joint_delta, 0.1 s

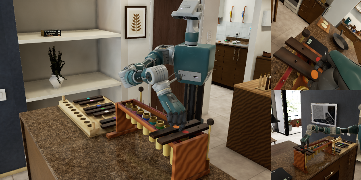R joints 78 10 -64 70 77 -71 -8, 622 130 198, -3 2 -100, 46 89 1, 22, tips 16 21 125, 16 71 125, 6 45 62, -10 43 56, -22 42 51. Torso joints 876. Base. Camera 1519 431 663, -83 -45 -32, -48 88 1

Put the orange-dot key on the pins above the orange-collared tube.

R513497501502497491506501t500500500i500503500m500499501r500500500l500500500 B500500500
